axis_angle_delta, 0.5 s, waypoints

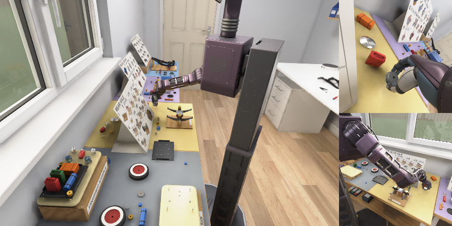R 564 -235 45, 0 0 -100, 82 -57 0, 29, tips 13 19 104, 20 60 105, 6 60 105, -8 35 48, -18 34 44. Base. Camera -186 845 734, 43 -75 -50, -86 -52 3

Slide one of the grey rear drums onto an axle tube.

position: -0.3 -0.2 1.4; rotation: 0.97 0.08 0.25 2.0; gripper: 1.4; thumb: 0.1 1.1 -0.2; index: -0.1 -0.6 -0.1; middle: 0.0 -0.6 -0.1; ring: -0.1 0.1 -0.1; little: 0.0 0.1 -0.1
